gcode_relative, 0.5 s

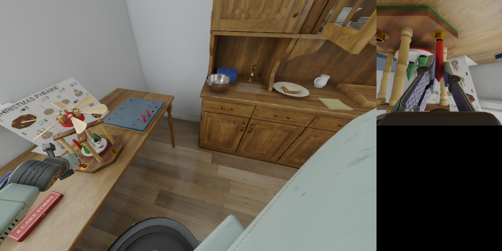R 750 193 114, 74 2 -67, -4 100 -1, 12. Base. Head -35 43. Camera 224 -47 594, 60 -42 -68, -57 -82 0

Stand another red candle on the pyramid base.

G91 G1 X13.8 Y1.6 Z-6.2 A0.0 B0.0 C0.0 S8.4
